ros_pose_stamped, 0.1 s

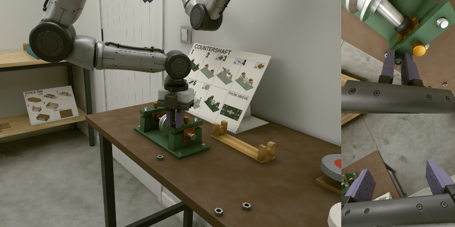R 592 -163 454, 25 72 -64, 94 -34 -1, 94. L 25 86 101, 0 0 -100, -86 -52 0, 16. Base. Camera -651 594 437, 76 -55 -34, -58 -81 2
right_pose: {position: {x: 0.5924, y: -0.1626, z: 0.4542}, orientation: {x: -0.743, y: -0.520, z: -0.342, w: 0.247}}
right_gripper: {position: 0.0940}
left_pose: {position: {x: 0.0249, y: 0.0857, z: 0.1013}, orientation: {x: 0.871, y: -0.491, z: -0.002, w: 0.000}}
left_gripper: {position: 0.0161}
base: {forward: 0.0000, left: 0.0000, turn_left: 0.000}

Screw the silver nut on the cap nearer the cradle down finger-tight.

right_pose: {position: {x: 0.5928, y: -0.1620, z: 0.4546}, orientation: {x: -0.743, y: -0.520, z: -0.343, w: 0.247}}
left_pose: {position: {x: 0.0256, y: 0.0852, z: 0.1013}, orientation: {x: 0.873, y: -0.487, z: 0.003, w: 0.001}}
left_gripper: {position: 0.0311}
base: {forward: 0.0001, left: 0.0000, turn_left: 0.000}
